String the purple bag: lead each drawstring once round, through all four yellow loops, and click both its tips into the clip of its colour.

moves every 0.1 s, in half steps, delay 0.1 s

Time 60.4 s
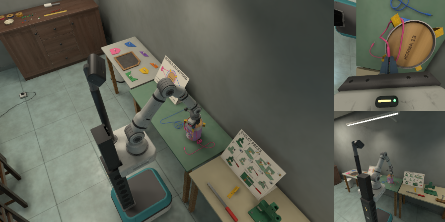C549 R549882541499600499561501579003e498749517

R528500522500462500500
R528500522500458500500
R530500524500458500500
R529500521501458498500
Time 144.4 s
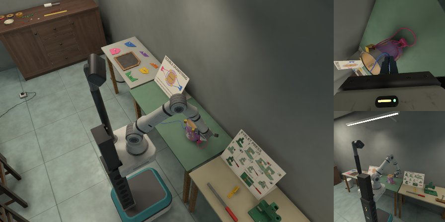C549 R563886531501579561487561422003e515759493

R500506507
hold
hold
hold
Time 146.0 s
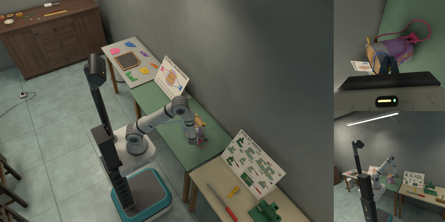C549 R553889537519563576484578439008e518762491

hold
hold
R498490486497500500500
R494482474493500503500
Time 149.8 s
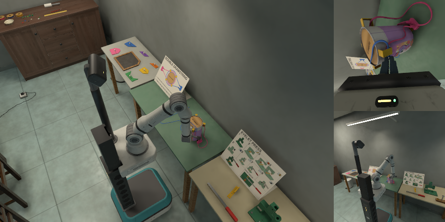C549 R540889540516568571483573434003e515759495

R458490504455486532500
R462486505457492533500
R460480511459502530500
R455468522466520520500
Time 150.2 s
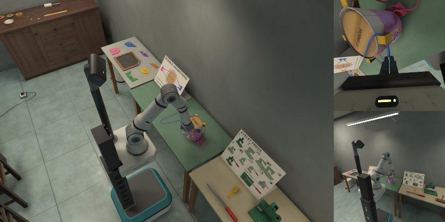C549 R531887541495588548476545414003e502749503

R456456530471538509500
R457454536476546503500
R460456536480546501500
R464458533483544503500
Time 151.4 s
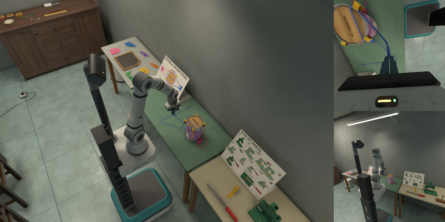C549 R508861560502600504412504453003e464733512

R493492507496510502500
hold
hold
hold
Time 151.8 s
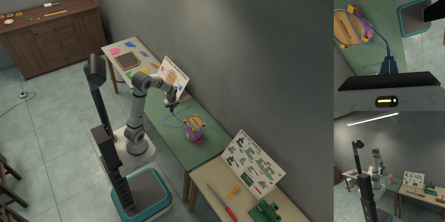C549 R505858563500600499407500465003e463733513

hold
R529522491
R556542486502498501500
R573556483
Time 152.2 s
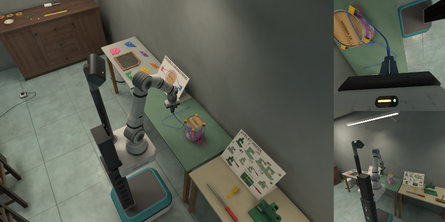C549 R508861562500600499407500464003e464734514

R573554483
R570552481
R569552483
R562552485
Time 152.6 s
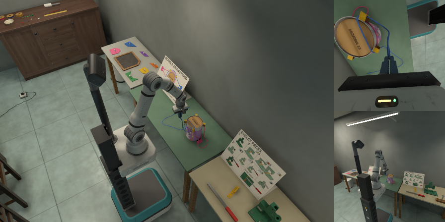C549 R523872558499600500407499464003e478740520

R550548489501500498500
R533538494501506498500
R525526503501512498500
R524514512500520500500
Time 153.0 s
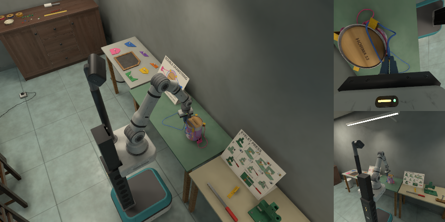C549 R532881557499600501406500466003e489746524

R528506515500528500500
R531500515500532500500
R532500513500532500500
R533498516501534498500
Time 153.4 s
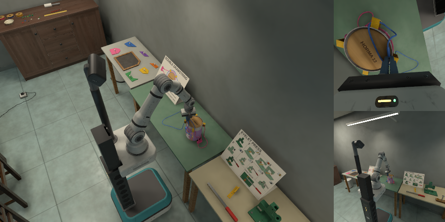C549 R538882560499600501401499485003e493749526

R533498516500538500500
R531500515500542500500
R534500514500542500500
R534500514500542500500
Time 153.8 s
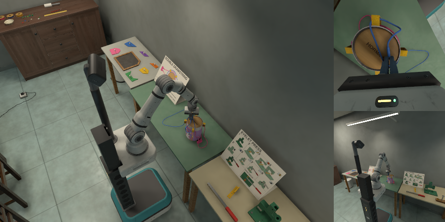C549 R545882563499600501401499513003e496752527

R530500514500540500514
R519500508500526500511
hold
hold
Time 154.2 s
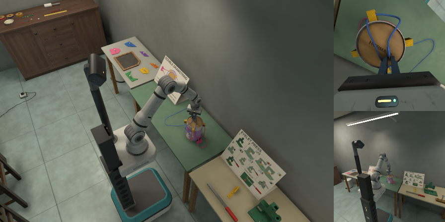C549 R550882565499600501406499535013e499755529

hold
hold
R498486499500486500500
R498474496500468500505
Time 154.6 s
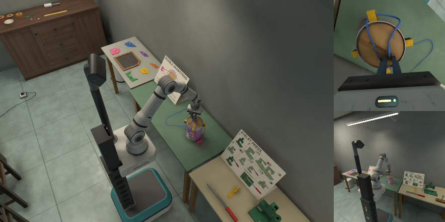C549 R550882565499600501406499534014e499755529

R497478493500440497500
R497490490498414499500
R497500490500398500500
R497500490500394500500
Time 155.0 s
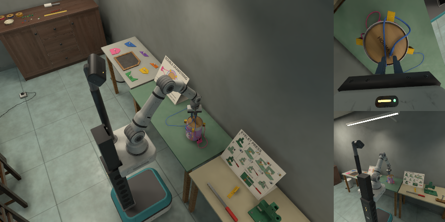C549 R550879564500600500401500487019e497753527

R495500489500394500500
R495500489498394499500
R495500489500392500500
R495500489500392500500
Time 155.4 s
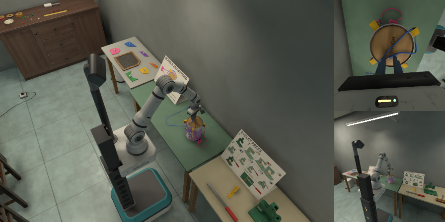C549 R549879562500600500437500423019e497752526

R495500489500394500500
R495500489498394499500
R497498490501394498500
R497498490500392500500
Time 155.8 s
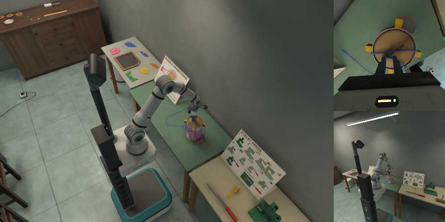C549 R548879559500600500507500400019e496751525

R495500489500392500500
R495502489498394499500
R495500489498394499500
R495500489500400500500
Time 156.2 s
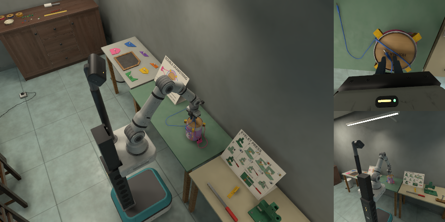C549 R547879557500600500574500432019e496750524

R497500493500434500500
hold
hold
hold
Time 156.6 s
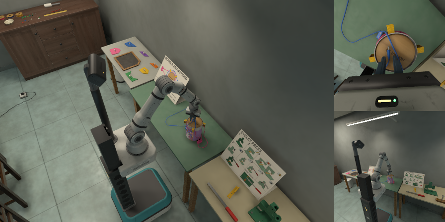C549 R547879556500600500594500465019e495750523

R490504490500504500505
R483508483500506500500
R484514484
R493516493500504500500
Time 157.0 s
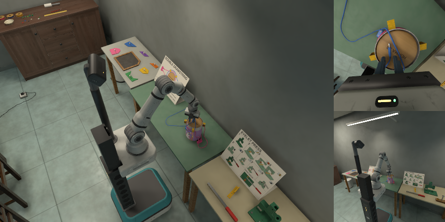C549 R545880554500600500593500463024e495749523

R498512499500502500497
R500506500
hold
hold
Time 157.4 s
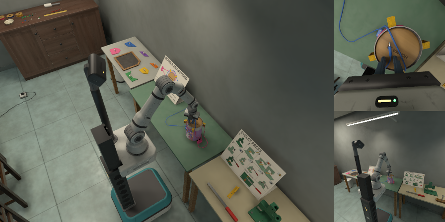C549 R544882554500600500592500462021e496750523

R500500500500500500479
hold
hold
hold
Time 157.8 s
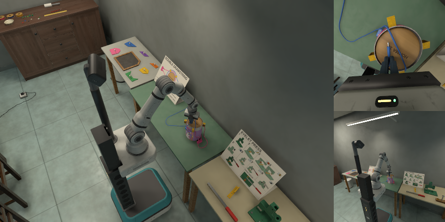C549 R544883554500600500592500462003e496750523

hold
hold
hold
hold
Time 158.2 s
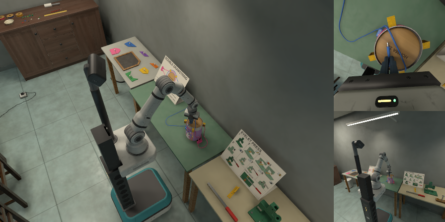C549 R544883554500600500592500462003e496750523

hold
hold
R489482492492498494500
R476470483482494487500
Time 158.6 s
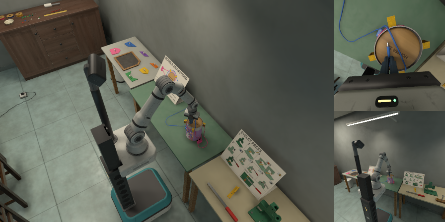C549 R544882554500600500592500462003e496750523

R458476470473490479500
R449494464467490474500
R448508463466490469500
R452512468469490464500
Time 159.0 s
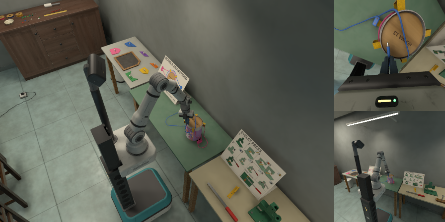C549 R536879547516597481593479470003e487745524

R465518477480492459500
R479524488492492455500
R492532497502490455500
R498532506507488456500
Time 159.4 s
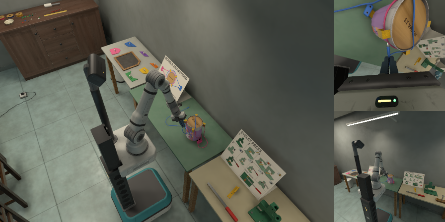C549 R529883543545585472584450480003e481746532

R499524509509490467500
hold
hold
R503498500500500500500
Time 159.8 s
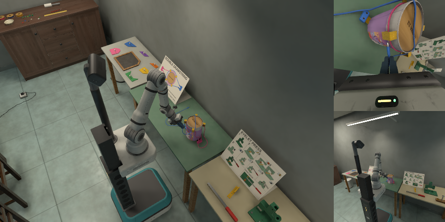C549 R529887544561576479574436482003e481751541

R502500501
hold
R500500503500498497500
R505500513502494487500
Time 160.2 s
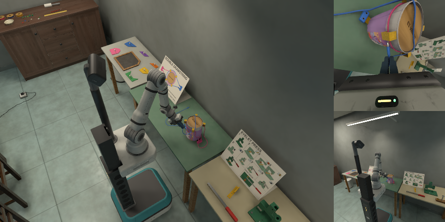C549 R529887544561576479574435482003e482751541

R512500525502492477500
R511502533500494476500
R509502533499496480500
R506502526499498487500
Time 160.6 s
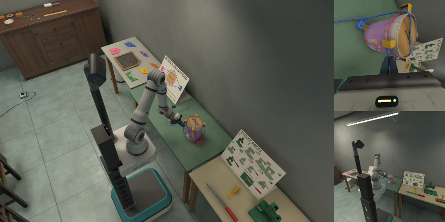C549 R531887549572567482565426485003e481755547

R505502523499500492500
R506504519
R504506515500500497514
R503504510500500500506
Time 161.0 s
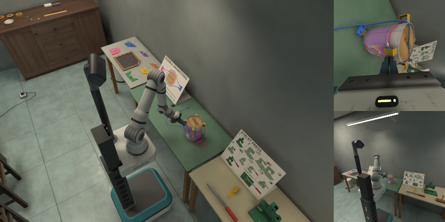C549 R532888554575563482561422485003e480759552

R500502503500500500500
hold
hold
hold
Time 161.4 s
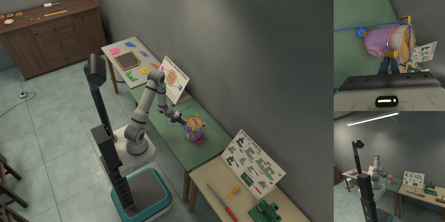C549 R532889555576563482561422485008e481760553

R486490502502500504500
R474480506501500508500
R467476506503500510500
R470478511501500508500
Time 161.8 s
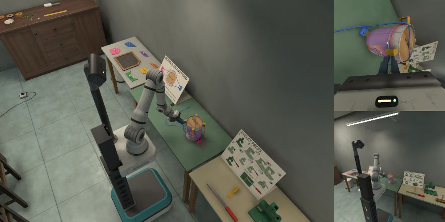C549 R529886555573565482564424485008e478757551

R488488528503500507500
R504494547501500506500
R516500558
R516500558
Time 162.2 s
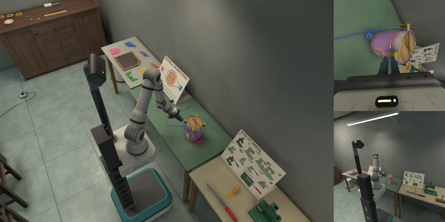C549 R527884562570569483567428484008e474754549

R509500536
hold
hold
hold
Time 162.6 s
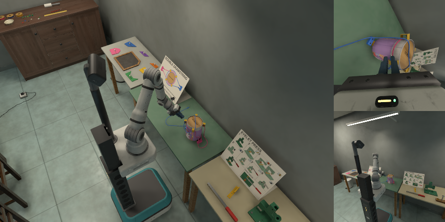C549 R529884568570569483567428484008e474755551

R511508498
R522514496
R528518495500500497500
R524516497
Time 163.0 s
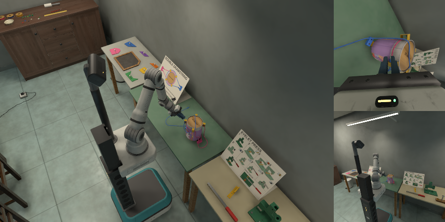C549 R532886568570569483567428484008e476757551

R520514497500498497500
R515512496
R510508497501500498500
hold
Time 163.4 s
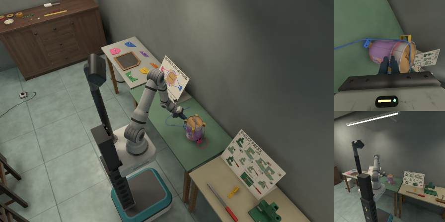C549 R535889567572568483566426484008e480760553

hold
R500500500
R500500500500500500492
hold
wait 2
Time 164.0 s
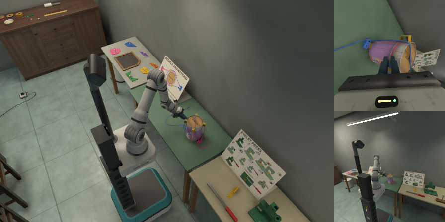C549 R536889567572567483565426484007e480760553

hold
hold
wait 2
R502498514496506519500
R503496527494514540500
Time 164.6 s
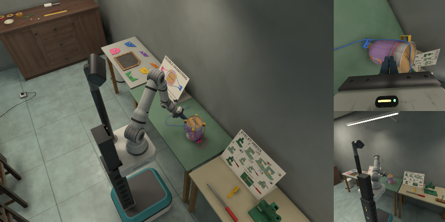C549 R536889567571568483566427484003e480760553

R507492539493516551500
R504490542493514551500
R504480550497512549500
R502468553502512546500
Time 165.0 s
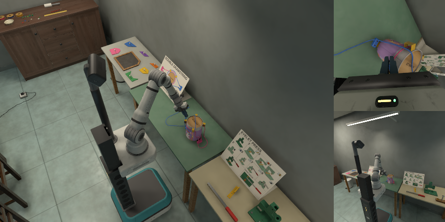C549 R537887575542586472585452479003e483758549

R505452555511514537500
R507440556518516527500
R508432557521518519500
R508430557523518516500
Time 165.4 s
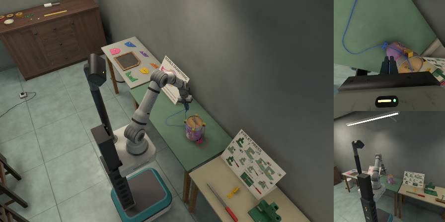C549 R538877586518596477591475467003e486758546

R511432557523520516500
R511432557524520515500
R510432559524520515500
R508436555525520513500
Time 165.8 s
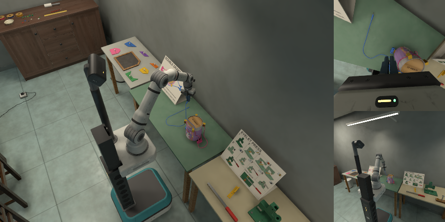C549 R540863598505599491587491452003e487755543

R506458533516512509500
R504482512
hold
hold
